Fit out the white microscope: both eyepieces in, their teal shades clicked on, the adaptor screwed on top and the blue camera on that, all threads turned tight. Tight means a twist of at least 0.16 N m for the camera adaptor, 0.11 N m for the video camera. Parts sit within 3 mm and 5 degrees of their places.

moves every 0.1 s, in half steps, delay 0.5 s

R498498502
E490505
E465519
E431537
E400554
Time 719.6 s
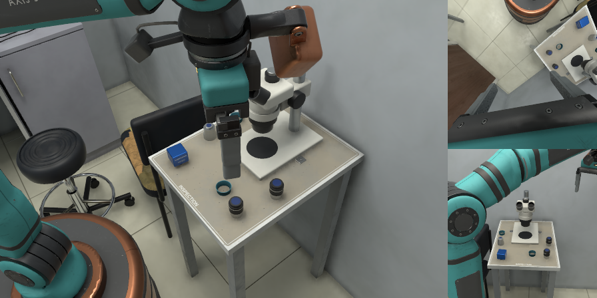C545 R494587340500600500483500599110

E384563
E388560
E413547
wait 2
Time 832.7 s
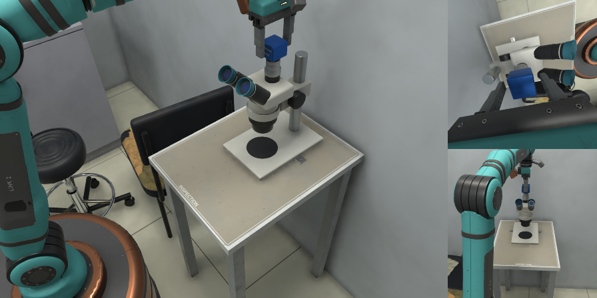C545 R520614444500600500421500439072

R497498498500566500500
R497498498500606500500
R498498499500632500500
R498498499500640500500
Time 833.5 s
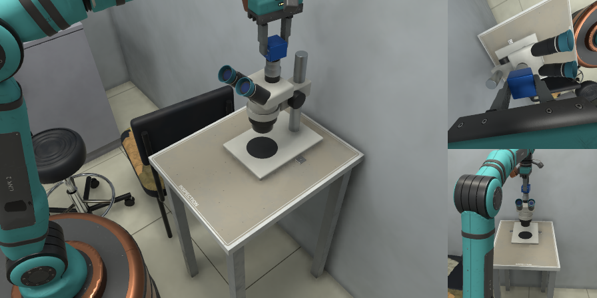C545 R520614444500600499405500470045

R499498498500644500500
R499498499501644499500
R498498499499642497500
R499498497499642497500
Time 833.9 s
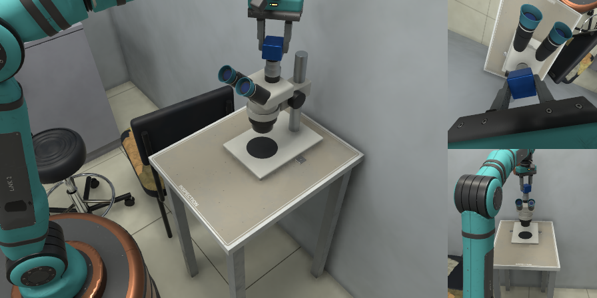C545 R520614444500600500407500537045

R498498498498644500500
R498498498500644498500
R500498498500644498500
R499498498499644498500
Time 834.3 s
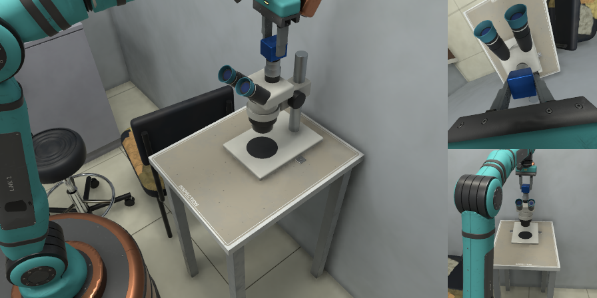C545 R520614444499600500460500592045

R499498498497644499500
R497498497499644499500
R498498496498644499500
R499498497498644499500
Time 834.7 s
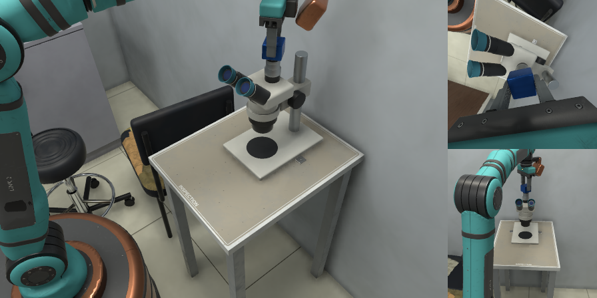C545 R520614444500600500546500589045

R498498498498644500500
R498498498498642500500
R497498496498642500500
R499498496498620501500
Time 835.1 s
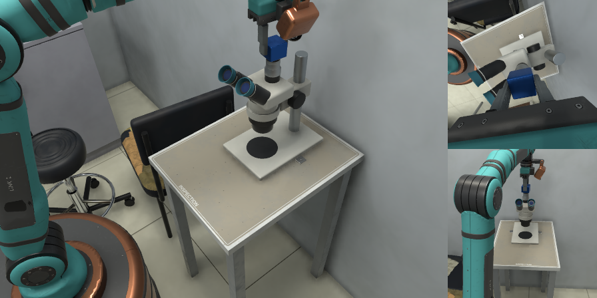C545 R520614444500600500595500531045

R498498497498578501500
R497498497499538501500
hold
hold
